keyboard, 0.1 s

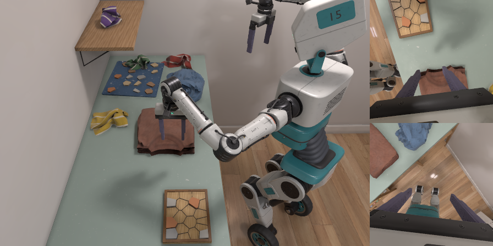R 362 686 1338, 0 100 0, 73 0 68, 128. L -49 881 896, 0 100 1, -100 0 3, 73. Base. Camera 1060, 0 67 74, 100 0 0

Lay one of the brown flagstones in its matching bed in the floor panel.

B 7 0 -0.9
